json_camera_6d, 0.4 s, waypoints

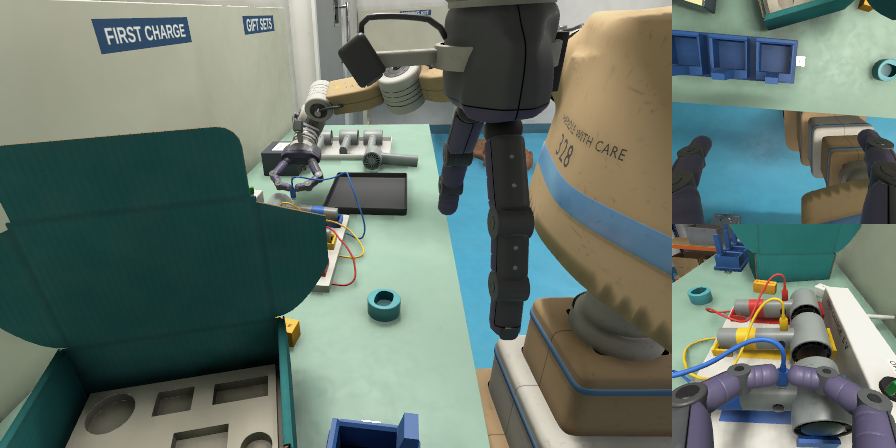R -95 -72 847, -13 79 -60, -99 -5 15, 6, tips 0 -12 130, 0 10 131. L 95 13 278, 5 88 46, 4 -47 88, 126, tips 0 75 146, 0 -74 147. Base. Camera 419, -5 -88 -47
{"right": {"position": [-0.095, -0.072, 0.847], "rotation": [-0.086, -0.611, -0.787, -0.988, -0.051, 0.147], "gripper": 0.006, "thumb": [0.000, -0.012, 0.130], "index": [0.000, 0.010, 0.131]}, "left": {"position": [0.095, 0.013, 0.278], "rotation": [-0.998, 0.027, 0.061, 0.041, -0.467, 0.884], "gripper": 0.126, "thumb": [0.000, 0.075, 0.146], "index": [0.000, -0.074, 0.147]}, "base": [0.000, 0.000, 0.000]}

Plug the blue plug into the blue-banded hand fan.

{"right": {"position": [-0.095, -0.068, 0.846], "rotation": [-0.086, -0.611, -0.787, -0.988, -0.051, 0.147], "gripper": 0.000, "thumb": [0.000, -0.003, 0.125], "index": [0.000, -0.004, 0.122]}, "left": {"position": [0.095, 0.013, 0.278], "rotation": [-0.998, 0.026, 0.060, 0.041, -0.467, 0.883], "gripper": 0.126, "thumb": [0.000, 0.075, 0.146], "index": [0.000, -0.074, 0.147]}, "base": [0.000, 0.000, 0.000]}
